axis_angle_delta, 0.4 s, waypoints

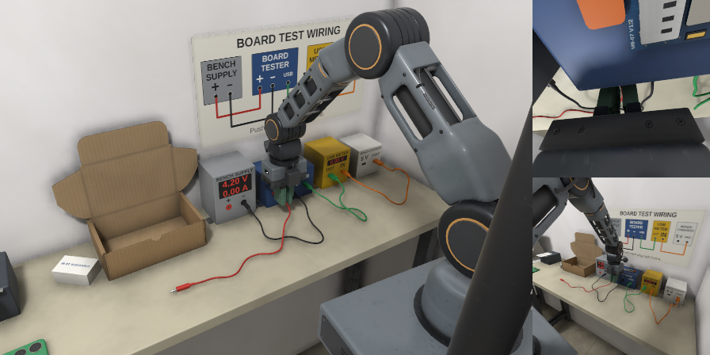R 541 73 50, 0 0 -100, 9 -100 0, 8. Base. Camera -222 485 623, 77 -37 -51, -43 -90 0

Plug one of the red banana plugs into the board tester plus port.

position: 1.5 0.1 0.0; rotation: -0.37 -0.93 -0.05 0.6; gripper: 0.0
base: 0.0 0.0 0.0
